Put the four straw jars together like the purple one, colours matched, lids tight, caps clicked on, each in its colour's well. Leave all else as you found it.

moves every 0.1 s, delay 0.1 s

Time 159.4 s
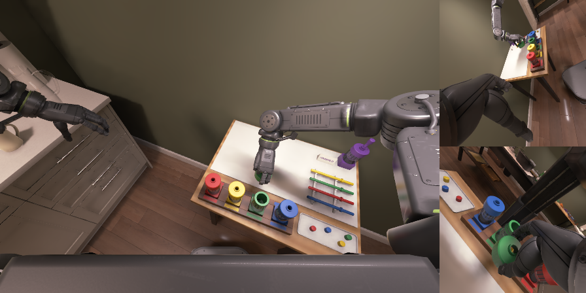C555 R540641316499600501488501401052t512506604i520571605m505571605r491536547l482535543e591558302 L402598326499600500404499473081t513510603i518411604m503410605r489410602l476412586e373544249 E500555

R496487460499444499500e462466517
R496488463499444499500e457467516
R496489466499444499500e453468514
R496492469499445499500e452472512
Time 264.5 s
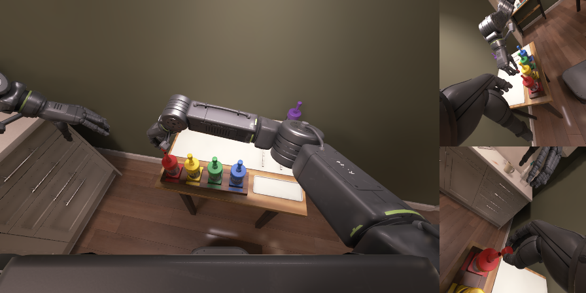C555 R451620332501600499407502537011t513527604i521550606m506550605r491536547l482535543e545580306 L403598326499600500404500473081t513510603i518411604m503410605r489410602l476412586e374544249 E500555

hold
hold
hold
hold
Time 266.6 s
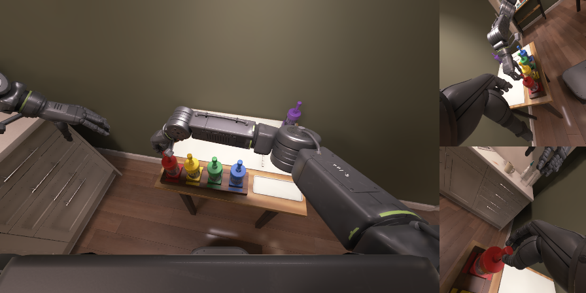C555 R450629333498600497407499536016t514524605i521553606m506552606r491536547l482535543e545583305 L403598326499600500404500473081t513510603i518411604m503410605r489410602l476412586e373544250 E500555

R501485499t499492499i499509499m500509499r500499502l500499502
R501481499t499494500r500498506l501498505
R501481498500501500500r500500504l500499503
R501486498r500499503
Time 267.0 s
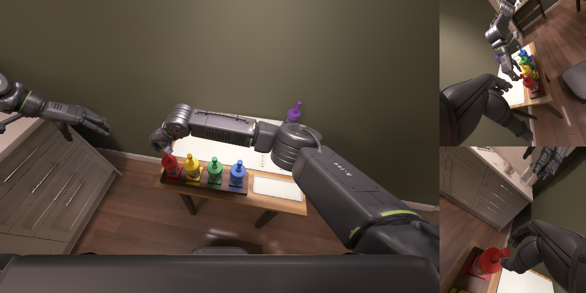C555 R450626333498600497407499536032t513517604i520562605m506561605r491535550l482534545e545581305 L403598326499600500404500473081t513510603i518411604m503410605r489410602l476412586e373544249 E500555

Rr500500502l500500501
Ri500499500l501500501
Rr500500502
Rr500500502l500500501
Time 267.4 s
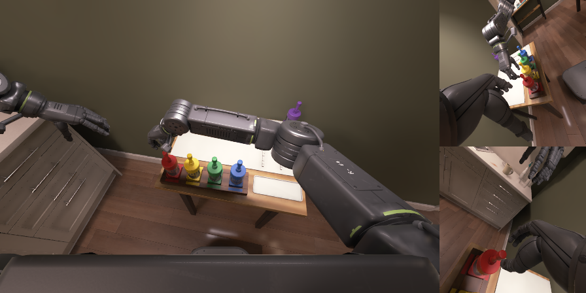C555 R450623333498600497407499537034t513516605i520563605m506562605r491534553l482533548e545580306 L403598326499600500404500473081t513510603i518411604m503410605r489410602l476412586e373544250 E500555

Rl500500501
Ri500501500l500500501
Rt513506500i500509500m500504502r500500501
Rt533522494i501528497m500521503r500498512l501498504
Rt543539481i502546486m499542498r497519539l498505524
Rt532552467i502545481m498555485r494562542l489533538
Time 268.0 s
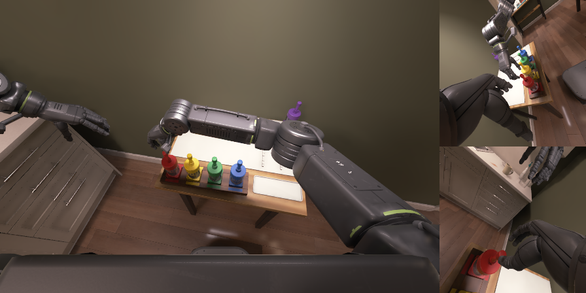C555 R450623333498600497407499537034t519518605i520566605m506564606r492534556l482533549e545580306 L403598326499600500404500473081t513510603i518411604m503410605r489410602l476412586e373544249 E500555

Rt504555461i501532480m498547477r494588514l482564523
Rt489539471l484565501
Rt486520486i500506493l496544485
Rt493504499i500503496r500509491
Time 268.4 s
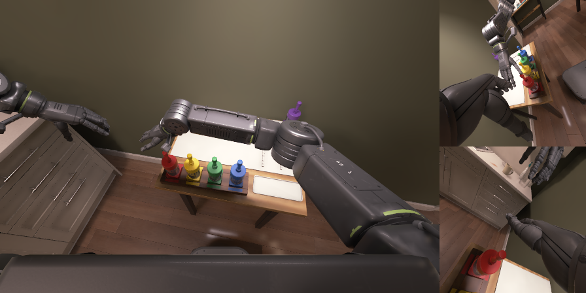C555 R450623333498600497407499537027t555582564i522617585m504625589r485612591l466587584e545580306 L403598326499600500404500473081t513510603i518411604m503410605r489410602l476412586e373544249 E500555

R501501499501501502500t498500501i500502498r500503496l501504496
R498509502504509507500t499500501l500502498
R495519503509518514500r500501499
R493528503515528521500l500501499
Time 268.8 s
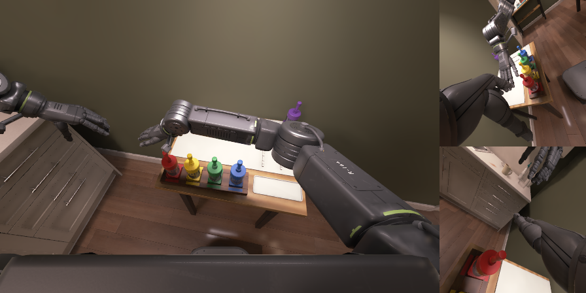C555 R450624333496600498408497539025t547587563i522621581m504628585r485621582l466603572e546581305 L403598326499600500404500473081t513510603i518411604m503410605r489410602l476412586e373544249 E500555

R492533501520533525500l500501498
R494535499522534524500
R496534497521531521500
R498525496516521514500l500501499
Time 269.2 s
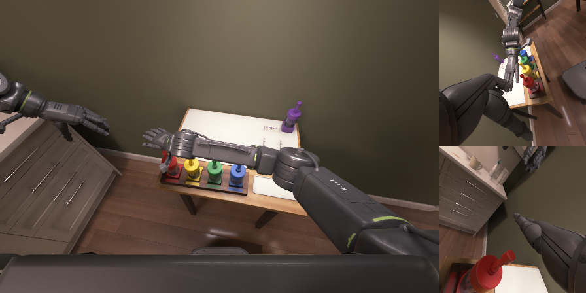C555 R446633335477595520428470562025t547587563i522621581m504629585r485622582l466603572e548598295 L403598326499600500404500473081t513510603i518411604m503410605r489410602l476412586e373544249 E500555

Rl500501499
R500506498505505503500
R501502499l500501498
hold
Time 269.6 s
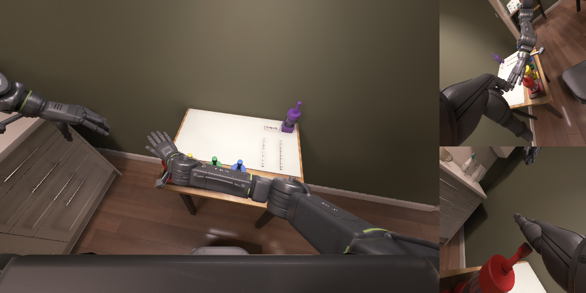C555 R446639336471588537444453569025t547587563i522621581m504629585r485622582l466604571e545609284 L403598326500600500404500473081t513510603i518411604m503410605r489410602l476412586e373544250 E500555

hold
R502504498l500501499
R502509498500500501500
R502513499l500501499
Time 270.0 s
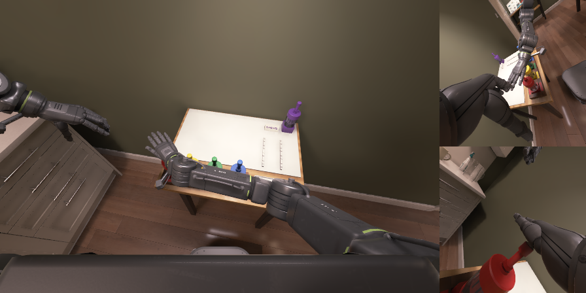C555 R445640335471588537445453569025t547587563i522621581m504629585r485622582l467603572e545610283 L403598326499600500404500473081t513510603i518411604m503410605r489410602l476412586e373544250 E500555

R502514499l500501498
R501513499e497500500
R501512499e497498503
R501512499l500501499e498496505
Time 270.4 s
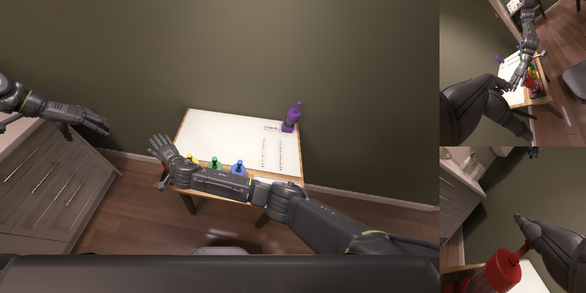C555 R446644335470588537445452569025t547587563i522621581m504629585r485622582l467603572e545611282 L403598326499600500404500473081t513510603i518411604m503410605r489410602l476412586e373544250 E500555

R501512499l500501499e498497504
R502512500e497500500
Rl499501498e497503496
R502505500
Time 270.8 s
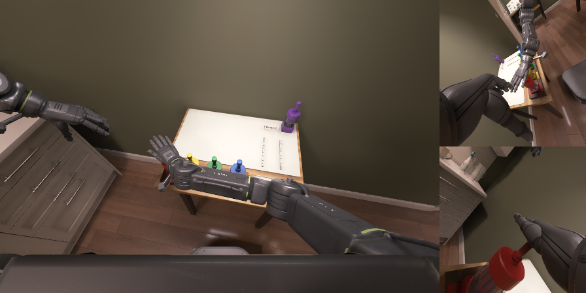C555 R445645336470588537445452569025t547587563i522621581m504629585r485622582l467604571e544610285 L403598327499600501404500473081t513510603i518411604m503410605r489410602l476412586e373544251 E500555

R501499500
R501492500l500501499
R503485500l500501499
R512478498
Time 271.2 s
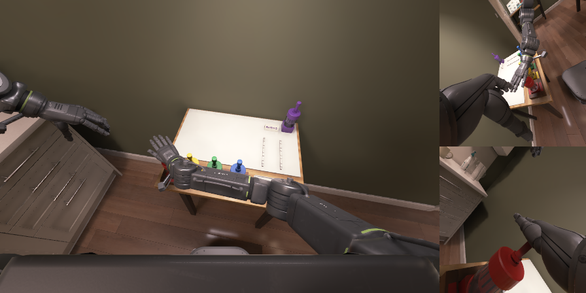C555 R445645336471588536445453569025t547587563i522621581m504629585r485622582l466603572e544610284 L403598327499600500404500473081t513510603i518411604m503410605r489410602l476412586e373544251 E500555

R526474495l500501498
R545478492
R559485491e557498500
R558498492l500501499
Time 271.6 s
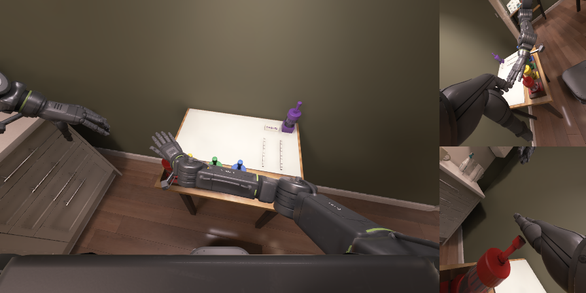C555 R450639335470588537445453569025t547587563i522621581m504629585r485622582l467604571e552609284 L403598326500600500404500473081t513510603i518411604m503410605r489410602l476412586e374544250 E500555

R549507493500500499500l500501499
R531510495
Rl499501498
hold
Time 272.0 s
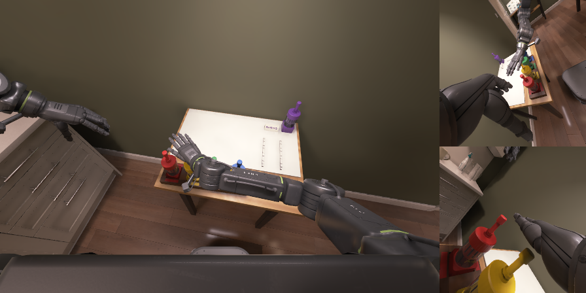C555 R466638333470588537445452569025t547587563i522621581m504629585r485622582l467604572e566610282 L403598326499600500404500473081t513510603i518411604m503410605r489410602l476412586e373544250 E500555

hold
Rl500501499
Rl500501499
R502500499
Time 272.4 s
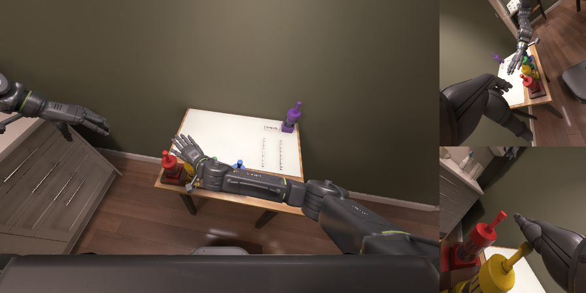C555 R468639332471588537445453569025t547587563i522621581m504629585r485622582l466603572e568610282 L403598326500600500404500473081t513510603i518411604m503410605r489410602l476412586e373544250 E500555

R502505499500500501500l500501498
R501510499
R501513499
R501514499l500501499
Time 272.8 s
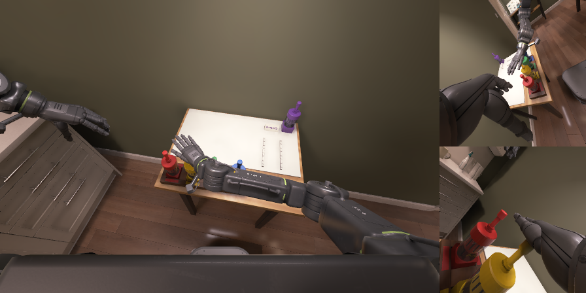C555 R469641332471588537445453569025t547587563i522621581m504629585r485622582l467603572e568610281 L403598326499600500404500473081t513510603i518411604m503410605r489410602l476412586e373544250 E500555

R501513499l500501499
R501512499
R501512499l500501498
R502512499
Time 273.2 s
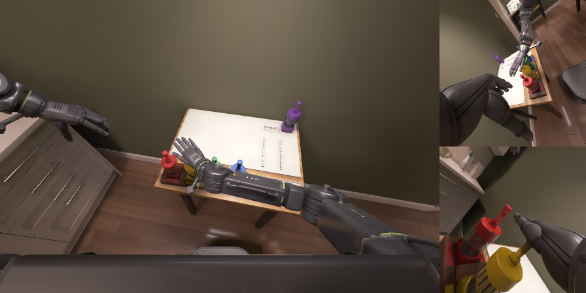C555 R468645333470588537445452569025t547587563i522621581m504629585r485622582l467604571e567612280 L403598326499600500404500473081t513510603i518411604m503410605r489410602l476412586e373544250 E500555

R502512499
Rl500501499
R501506501
R501500501l500501499
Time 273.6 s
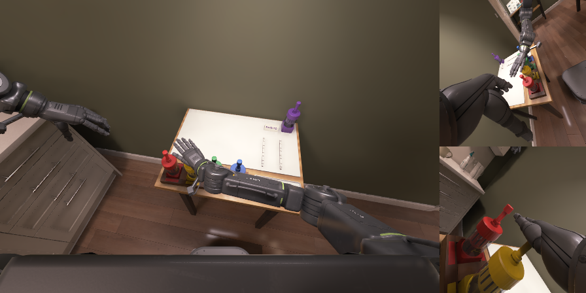C555 R468645333470588537445452569025t547587563i522621581m504629585r485622582l467603572e567612281 L403598327499600501404500473081t513510603i518411604m503410605r489410602l476412586e373544251 E500555

R501492501l499501498e502497505
R503485500e505494506
R512478497e514491506
R525474494l500501499
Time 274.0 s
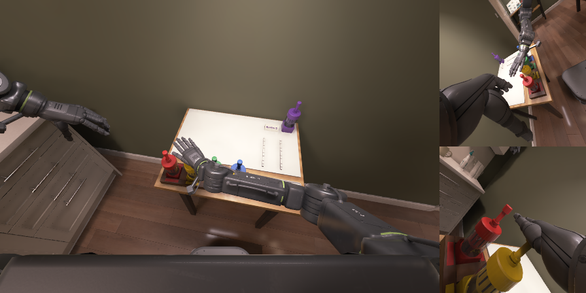C555 R468644333471588537445453569025t547587563i522621581m504629585r485622582l466603572e568611281 L403598327499600500404500473081t513510603i518411604m503410605r489410602l476412586e373544250 E500555

R544478491l500501499
R558486490
R558498491l500501498
R548508492e541490484
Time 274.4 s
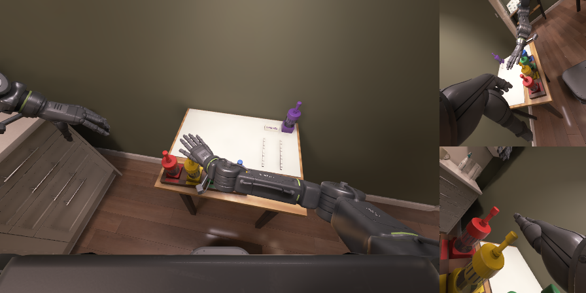C555 R479637331470588537446452569025t547587563i522621581m504629585r485622582l466604571e579608280 L403598326500600500404500473081t513510603i518411604m503410605r489410602l476412586e373544250 E500555

R531510494e525494489
R516507496500500499500l500501499
Rl500501499
hold
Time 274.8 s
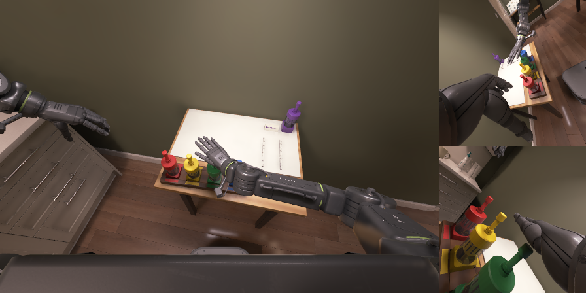C555 R490639329470588537445452569025t547587563i522621581m504629585r485622582l467603572e589606276 L402598326499600500404500473081t513510603i518411604m503410605r489410602l476412586e373544250 E500555

Rl500501498
hold
R501501499
R501505500l499501499
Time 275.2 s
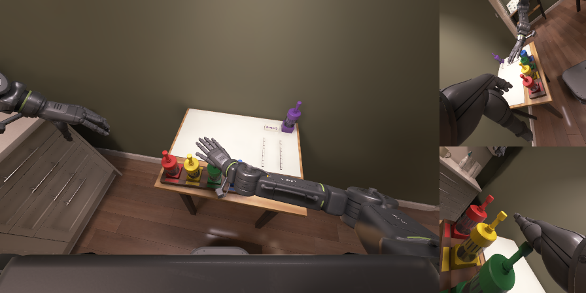C555 R491639329471588537445453569025t547587563i522621581m504629585r485622582l467603572e589605275 L403598326499600500404500473081t513510603i518411604m503410605r489410602l476412586e373544250 E500555

R501510500l499501499
R502513500
R502514499l500501498
R502513499
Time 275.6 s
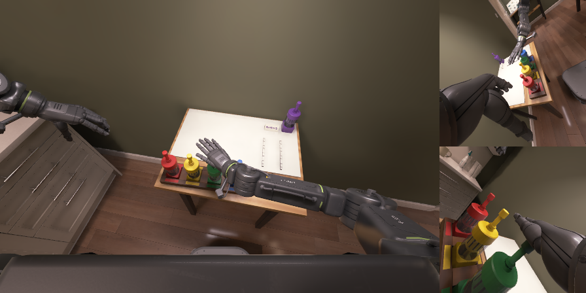C555 R491642329471588537445453569025t547587563i522621581m504629585r485622582l466604571e589606275 L402598326499600500404500473081t513510603i518411604m503410605r489410602l476412586e373544250 E500555

R501512499
R501512499l500501499
R501513499l500501499
hold
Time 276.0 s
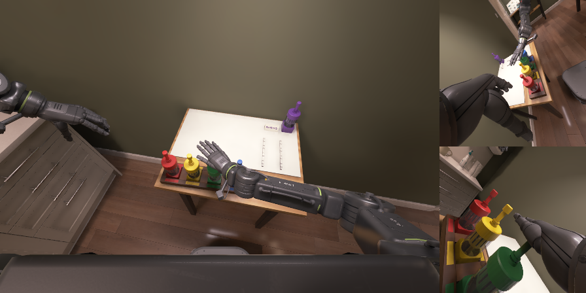C555 R491645330471588537445453569025t547587563i522621581m504629585r485622582l467603572e588608274 L402598327499600500404500473081t513510603i518411604m503410605r489410602l476412586e373544250 E500555

Rl500501498
R501506501499500501500
R501500501
R501493501l500501499
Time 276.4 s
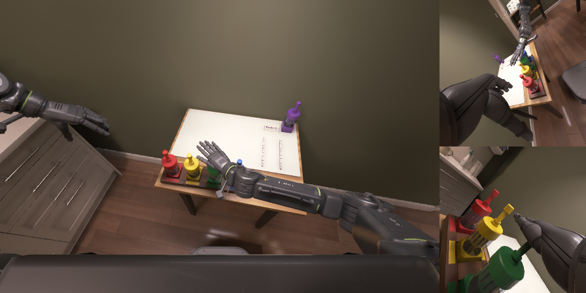C555 R491645330471588537445453569025t547587563i522621581m504629585r485622582l467604571e588608275 L402598327499600501404500473081t513510603i518411604m503410605r489410602l476412586e373544251 E500555

R504486500l500501499
R516480498
R532476494l499501498e531480496
R549474491501500500500e545471489
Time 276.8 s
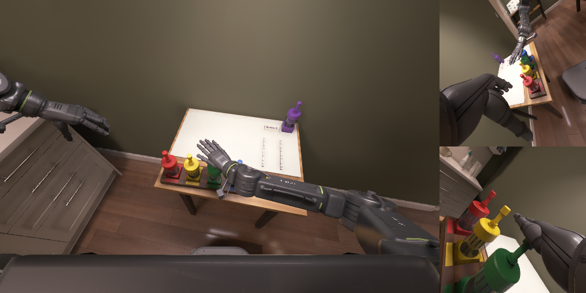C555 R491643329471588536445453569025t547587563i522621581m504629585r485622582l467604571e590606274 L402598327499600500404500473081t513510603i518411604m503410605r489410602l476412586e373544250 E500555

R559476490e551466482
R554492491l500501499e543473478
R542509493l500501499
R525515495
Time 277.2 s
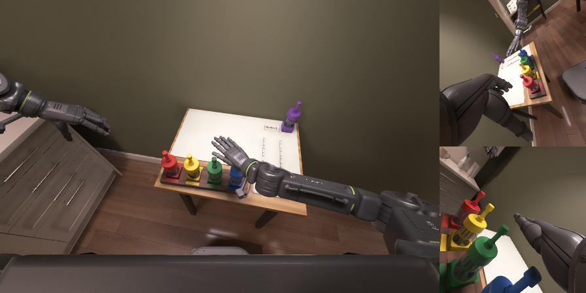C555 R507635327471588537445453569025t547587563i522621581m504629585r485622582l466603572e604598269 L402598326499600500404500473081t513510603i518411604m503410605r489410602l476412586e373544250 E500555

Rl500501498
R505505499
hold
Rl500501499
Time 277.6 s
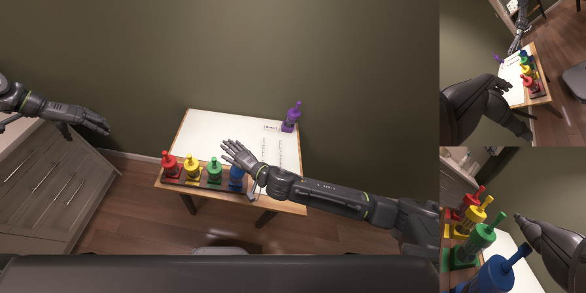C555 R513639326471588537445453569025t547587563i522621581m504629585r485622582l467604571e607596265 L402598326499600500404500473081t513510603i518411604m503410605r489410602l476412586e373544250 E500555

Rl500501499
R501501499
R501505498l500501498
R501510498
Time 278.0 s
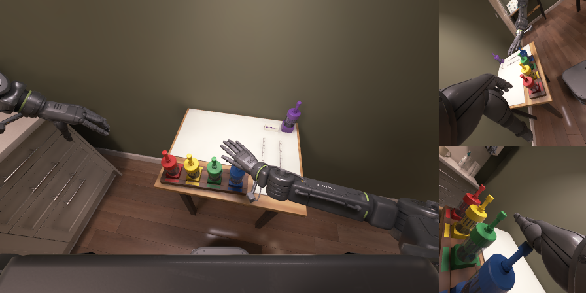C555 R513639326471588537445453569025t547587563i522621581m504629585r485622582l467604571e607596265 L402598326499600500404500473081t513510603i518411604m503410605r489410602l476412586e373544250 E500555

R501513498
R501514499l499501499
R501514499l499501499
R501512499
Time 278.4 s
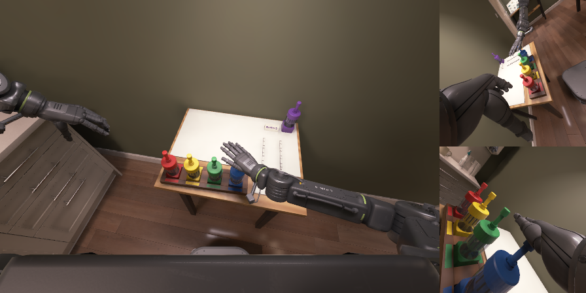C555 R514643326471588537445453569025t547587563i522621581m504629585r485622582l467603572e607598264 L402598326499600500404500473081t513510603i518411604m503410605r489410602l476412586e373544250 E500555

R501512499l500501498
R501512499
R501513500
R501511501l500501499
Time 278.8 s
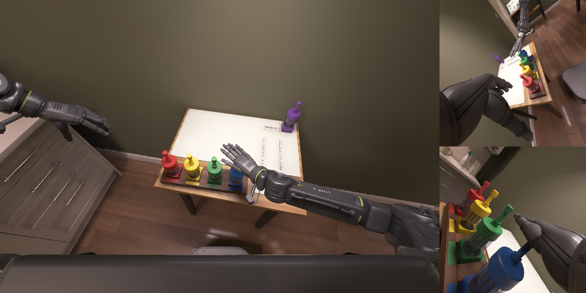C555 R514645326471588537445453569025t547587563i522621581m504629585r485622582l467603572e606599264 L402598327499600501404500473081t513510603i518411604m503410605r489410602l476412586e373544251 E500555

R501506501l500501499
R502500501500501501500
R501493501l500501498
R503485500
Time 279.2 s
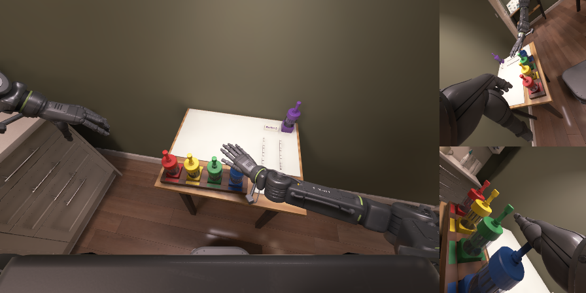C555 R514645327471589537445454569025t547587563i522621581m504629585r485622582l467604571e606599265 L402598327499600500404500473081t513510603i518411604m503410605r489410602l476412586e373544251 E500555

R511478495
R523472488501499501500l500501499
R537467482501494500500
R546464479500490500500l499501499
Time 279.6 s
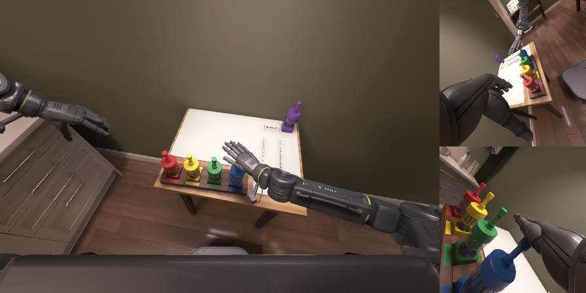C555 R516640325471588537446453569025t547587563i522621581m504629585r485622582l467603572e609596262 L402598326499600500404500473081t513510603i518411604m503410605r489410602l476412586e373544250 E500555

R549462478500490500500l499501498
R547464479
R536472483500502500500
R524480488500509500500l500501499e514475482
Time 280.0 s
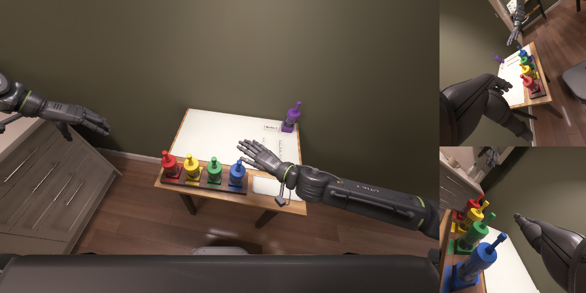C555 R528630320468588535440453564025t547587563i522621581m504629585r485622582l466604571e622579256 L402598327499600500404500473081t513510603i518411604m503410605r489410602l476412586e373544250 E500555

R513489492500510500500l500501499
R506495496
Rl500501498
hold
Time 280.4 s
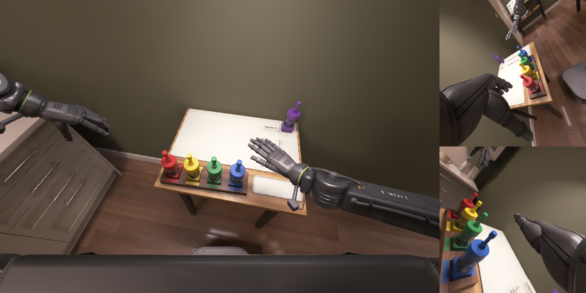C555 R536624316471588537445453569025t547587563i522621581m504629585r485622582l466604571e625573251 L402598327499600500404500473081t513510603i518411604m503410605r489410602l476412586e373544250 E500555

hold
Rl500501499
Rl500501499
hold
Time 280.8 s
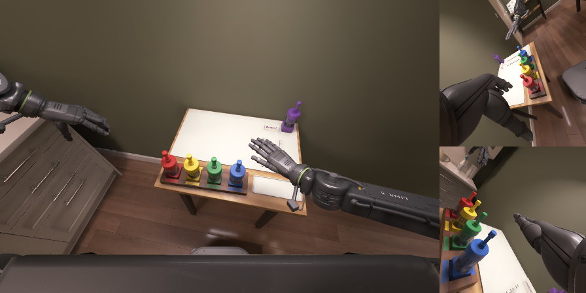C555 R536624316471588537445453569025t547587563i522621581m504629585r485622582l467603572e625573251 L402598327499600500404499473081t513510603i518411604m503410605r489410602l476412586e373544250 E500555

Rl500501498
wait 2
Rl500501499
Rl500501499
hold
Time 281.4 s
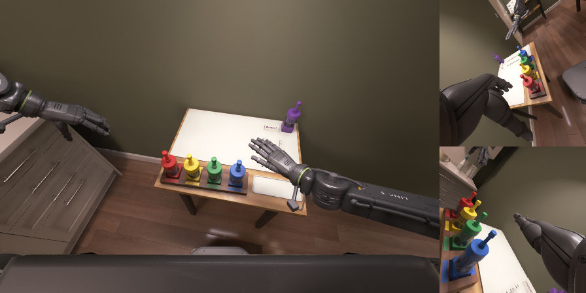C555 R536624316471588537445453569025t547587563i522621581m504629585r485622582l467603572e625573251 L402598327499600500404500473081t513510603i518411604m503410605r489410602l476412586e373544250 E500555

Rl499501498
hold
hold
Rl500501499
Rl500501499
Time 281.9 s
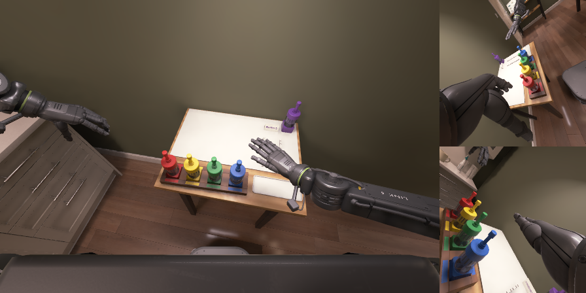C555 R536624316471588537445453569025t547587563i522621581m504629585r485622582l466603572e625573251 L402598327499600500404500473081t513510603i518411604m503410605r489410602l476412586e373544250 E500555

hold
Rl500501498
hold
hold
Rl500501499
Rl500501499
hold
Rl500501498
hold
hold
Rl499501499
Rl499501499
hold
Rl500501498
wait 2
Rl500501499
done
